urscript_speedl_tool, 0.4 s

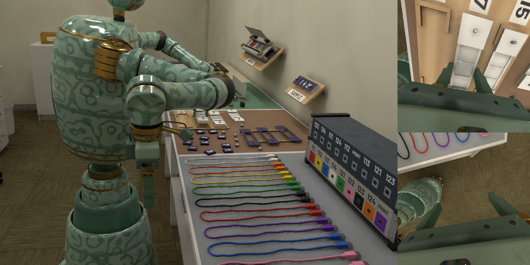R -102 398 718, 0 100 0, 15 0 -99, 110. L 24 515 1665, -4 100 2, 99 4 14, 48. Base. Camera 557, 1 34 94, 100 -3 0

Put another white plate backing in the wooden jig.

speedl(in_tool([0.000, 0.000, 0.000, 0.00, 0.00, 0.00]), a=5) # right
rq_move(0) # right
speedl(in_tool([-0.003, 0.004, 0.030, 0.00, 0.00, 0.00]), a=5) # left
rq_move(165) # left
set_base([0.000, 0.000, 0.000])
